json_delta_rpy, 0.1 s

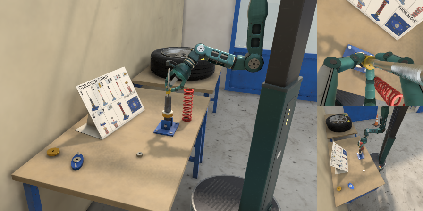R 372 214 945, 53 20 -83, 33 -94 -2, 24, tips 0 -21 153, 17 10 153, -17 10 152. Base. Camera -459 1283 1450, 59 -70 -41, -76 -65 2

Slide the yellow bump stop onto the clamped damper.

{"arm": {"position": {"x": 0.4, "y": 0.2, "z": -4.4}, "grip": 0.06}}
